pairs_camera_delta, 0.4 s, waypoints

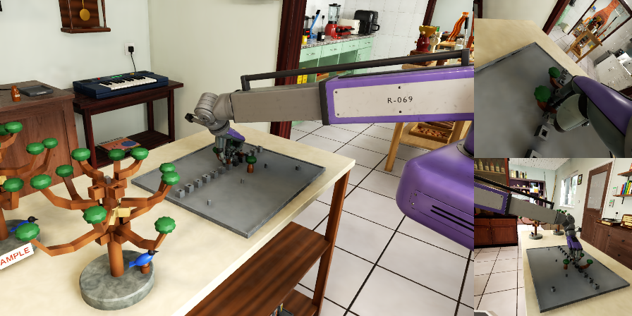R -35 4 1160, -5 91 41, 58 -31 75, 7, tips 15 38 122, 24 60 122, 7 60 123, -8 29 69, -16 30 60. Base. Camera 531, 5 -91 -42

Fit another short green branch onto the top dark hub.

position x=+1 y=-21 z=-13 rotation rx=+0.1 ry=-0.5 rz=+0.0 grip=-7 thumb thumb_x=+2 thumb_y=+16 thumb_z=-7 index index_x=-1 index_y=-7 index_z=-2 middle middle_x=-1 middle_y=-10 middle_z=-5 ring ring_x=+0 ring_y=-1 ring_z=-4 little little_x=+0 little_y=+0 little_z=-2 | base forward=+0 left=+0 turn_left=+0.0
